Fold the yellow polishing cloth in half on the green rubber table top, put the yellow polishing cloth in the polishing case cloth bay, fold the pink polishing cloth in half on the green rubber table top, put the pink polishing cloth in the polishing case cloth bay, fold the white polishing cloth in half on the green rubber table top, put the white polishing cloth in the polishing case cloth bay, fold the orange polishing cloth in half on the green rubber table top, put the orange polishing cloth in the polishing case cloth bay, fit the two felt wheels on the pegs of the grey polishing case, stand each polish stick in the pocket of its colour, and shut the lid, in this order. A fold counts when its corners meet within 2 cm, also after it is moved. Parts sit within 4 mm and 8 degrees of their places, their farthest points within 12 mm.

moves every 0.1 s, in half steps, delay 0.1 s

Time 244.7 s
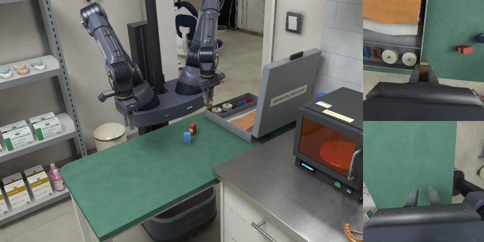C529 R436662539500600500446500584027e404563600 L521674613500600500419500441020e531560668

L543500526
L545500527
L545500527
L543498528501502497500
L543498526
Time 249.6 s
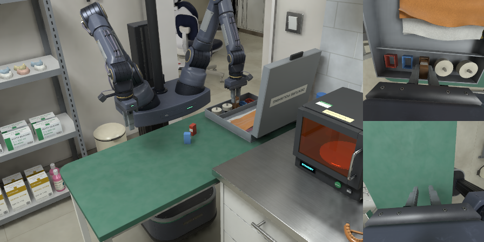C529 R436662539500600500446500584027e404563600 L555687637500600500417500445020e541562675

L501502502
L501504502
L501506502
L499506503
L500506504
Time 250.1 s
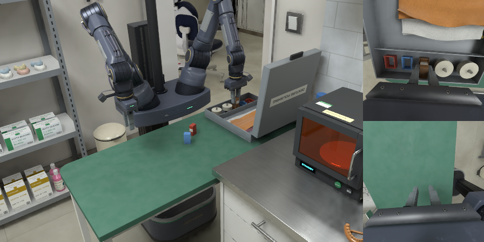C529 R436662539500600500446500584027e404563600 L555688637500600500416500445020e541562675

L501506502
L501506502
L501506502
L501506502
L501506502
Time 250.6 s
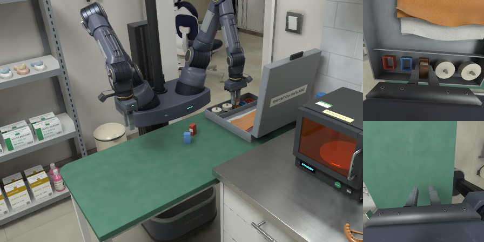C529 R436662539500600500446500584027e404563600 L555690637500600500416500445020e542563672

L501506502
L501506502
hold
L499498503
hold
